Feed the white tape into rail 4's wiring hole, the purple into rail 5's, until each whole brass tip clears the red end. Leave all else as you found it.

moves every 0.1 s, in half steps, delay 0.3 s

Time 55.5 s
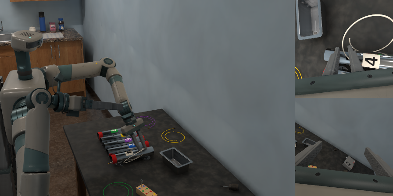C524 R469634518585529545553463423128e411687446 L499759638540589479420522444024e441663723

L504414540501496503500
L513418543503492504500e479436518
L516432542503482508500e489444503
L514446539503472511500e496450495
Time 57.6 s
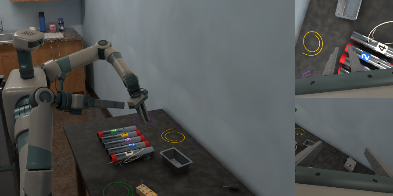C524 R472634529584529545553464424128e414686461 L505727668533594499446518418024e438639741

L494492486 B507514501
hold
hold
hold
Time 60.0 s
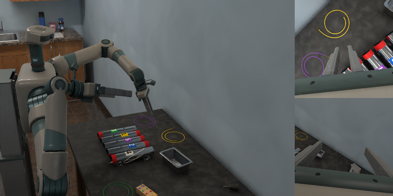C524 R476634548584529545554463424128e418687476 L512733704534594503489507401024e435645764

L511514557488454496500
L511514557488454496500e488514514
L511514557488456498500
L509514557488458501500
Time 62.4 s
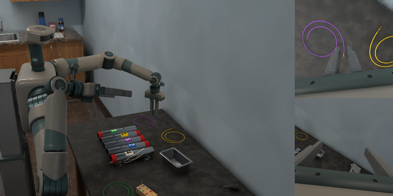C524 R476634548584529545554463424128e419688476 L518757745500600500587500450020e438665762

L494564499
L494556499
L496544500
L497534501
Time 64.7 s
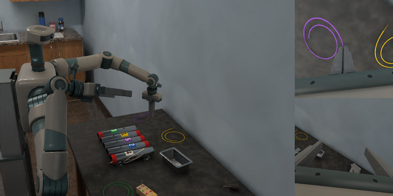C524 R476634548584529545554463424128e418688476 L513755747502600501585499448001e433661768

L476394469511538479500e455440530
L475398466513538480500e461442522
L475406462515538481500e467448516
L476416456515538481500e471456512
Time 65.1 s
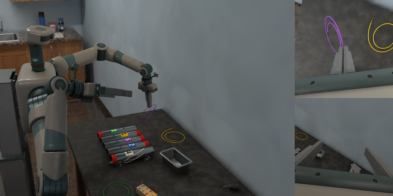C524 R476634548584529545554463424128e419687476 L509736743516599505571492430001e423651775

L477430454515540485500
L478444452515540490500
L478458457514542496500
L478470459511544501500
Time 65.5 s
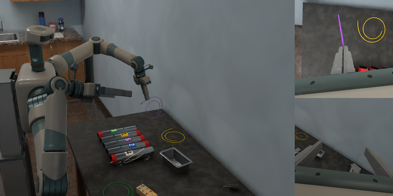C524 R476634548584529545554463424128e418687476 L505720735529595509552492415001e417642778

L480478460512544504500
L481484458512544504500
L480486456512544504500e512482486
L479488453512544504500
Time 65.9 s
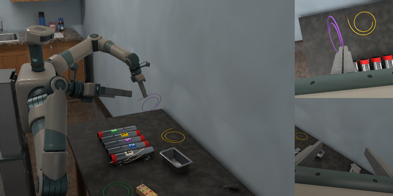C524 R476634548584529545554463424128e418687476 L502714728532594508527499404001e417638778

L479492450512544504500
L479496450512544504500
L479498450510546503500
L479500450510546503500
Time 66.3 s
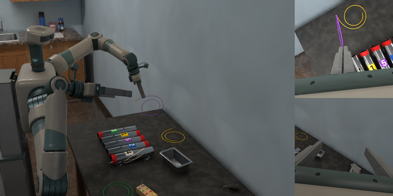C524 R476634548584529545554463424128e418687476 L499712719532594507500507400001e419635775

L479502450510544503500
L479504450512544504500e522490480
L479504450512544504500e523488478
L479504450510546503500
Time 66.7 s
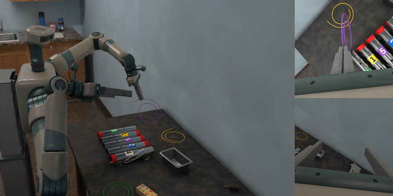C524 R476634548584529545554463424128e418687476 L496713710532595504472513405001e422635773

L479504450505544503500
L476506451499542506500
L477508454492540511500
L477508454484538517500
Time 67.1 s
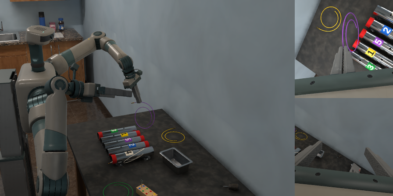C524 R476634548584529545554463424128e418687476 L492714701531595501447518417001e425633770

L479508455479536518500
L479508455477536517500
L476508456476536517500
L476508456476536515500
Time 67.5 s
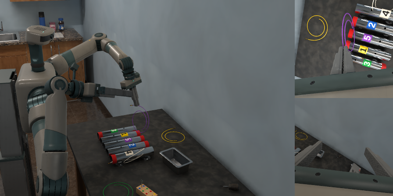C524 R476634548584529545554463424128e418687476 L489715692521597488428507431001e426636770

L476508456475536514500e512540499
L477508454473536513500e512542499
L477508454471536512500
L476508456470536509500
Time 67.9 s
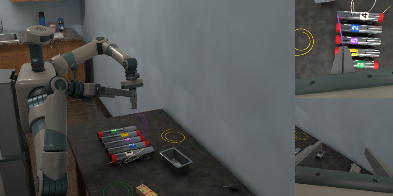C524 R476634548584529545554463424128e418687476 L485717684507595471414491449001e428643770

L476508456470534509500
L476508456469534508500
L476508456469532508500
L477508458468532506500
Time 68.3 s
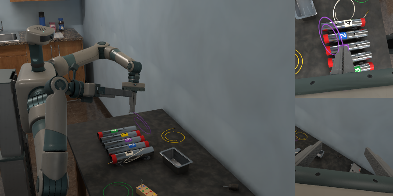C524 R476634548584529545554463424128e418687476 L481719676492589455407478472001e430652770

L477506458466532505500
L476506460464530504500
L477508463464530504500e510564485
L476508467464528504500
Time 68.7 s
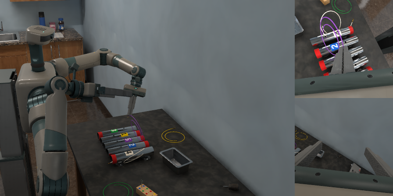C524 R476634548584529545554463424128e418687476 L478720668478578441404471497001e432663768

L477508470462528503500
L476512472463524501500
L470530471473512495500
L464550470484498492500
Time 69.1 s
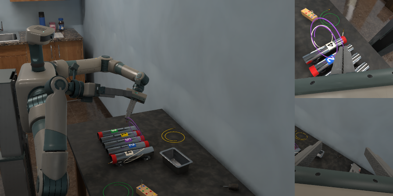C524 R476634548584529545554463424128e419687476 L474722661465563431407471521001e434675765

L457566478495488488500e465538524
L456572488499482488500e456530533
L463570497500482487500e452526536
L469564499500480487500
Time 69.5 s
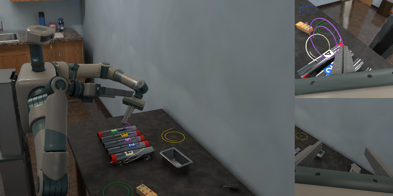C524 R476634548584529545554463424128e419687476 L468730656465556425406477526001e431685766

L473556499501480485500
L475550500500482487500
L482532500499488488500
hold
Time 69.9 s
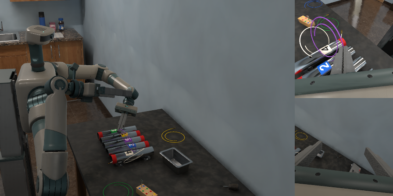C524 R476634548584529545554463424128e418687476 L463742655479558422402485515001e422689772

hold
hold
L490504506
L485508510
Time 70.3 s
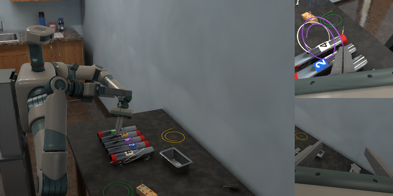C524 R476634548584529545554463424128e418687476 L461746655486559421401490510001e418691775

L486516513
L493518514
L499522515503500499500
L500522513505502494500
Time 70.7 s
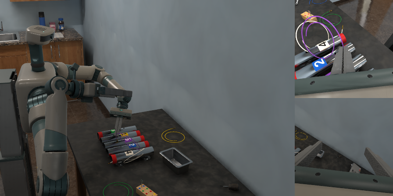C524 R476634548584529545554463424128e419687476 L459748656486559421401490510001e417692776

L499522511512504481500e503486504
L495522509518508471500e510472503
L495520509523510465500
L493522510526512464500
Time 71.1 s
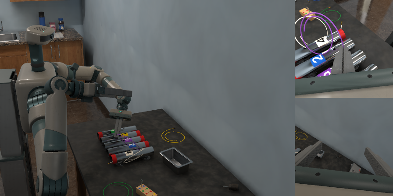C524 R476634548584529545554463424128e419687476 L459752658488562423401493511001e416693776

L494520508526512464500
L495518509524512467500
L496512507517510477500
L498506504508504489521
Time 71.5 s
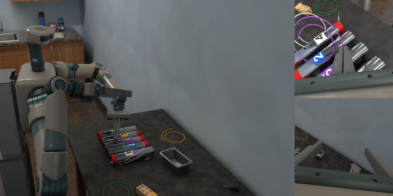C524 R476634548584529545554463424128e418687476 L459756660498574433402513518001e418687776

hold
hold
hold
hold
